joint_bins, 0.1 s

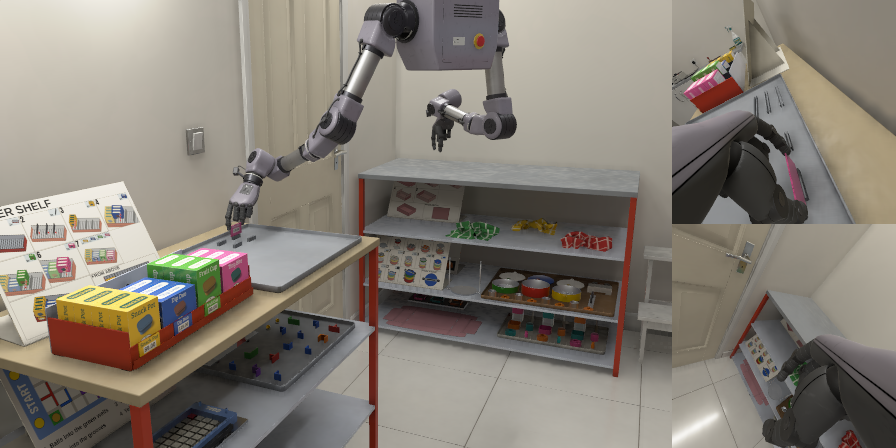R joints -18 0 123 -19 -73 30, 360 -321 219, 0 0 -100, 87 -50 0, 31, tips 15 15 124, 23 77 125, 5 43 74, -11 40 66, -27 38 59. L joints 2 26 58 -9 -74 129, 317 615 54, 14 8 -99, 59 -81 2, 38, tips 15 -9 125, 23 -80 126, 5 -44 68, -12 -41 61, -27 -39 55. Torso joints 737. Base. Camera -1517 1494 558, 80 -55 -25, -57 -82 -1

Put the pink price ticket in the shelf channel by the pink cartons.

128 128 128 128 128 128 82 128 128 128 128 128 128 128 128 128 128 128 128 128 128 128 115 133 146 130 129 131 62 128 128 128 128 128 128 128 128 128 128 128 128 128 128 128 128 128 128 128
